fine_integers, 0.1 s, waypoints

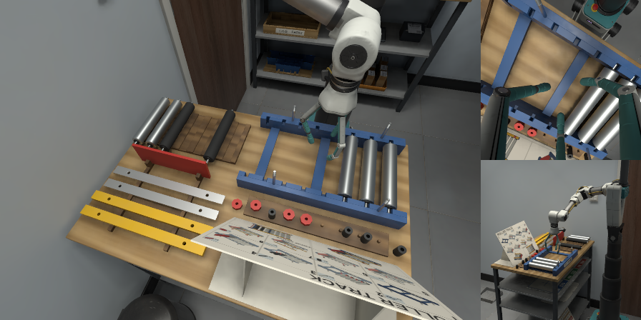R 499 -46 105, 1 -2 -100, 0 100 -2, 71, tips 0 -29 199, 42 24 199, -42 24 199. Base. Camera 983 -86 683, -52 -24 -82, -32 95 -7
49923,-4600,10467,39,31267,-308,7117,0,-2901,19928,4190,2412,19940,-4220,2411,19926,0,0,0

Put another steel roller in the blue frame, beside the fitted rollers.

49678,-13865,9601,23,31412,-61,7183,0,-2907,19924,4225,2421,19942,-4153,2430,19920,-15,57,-3
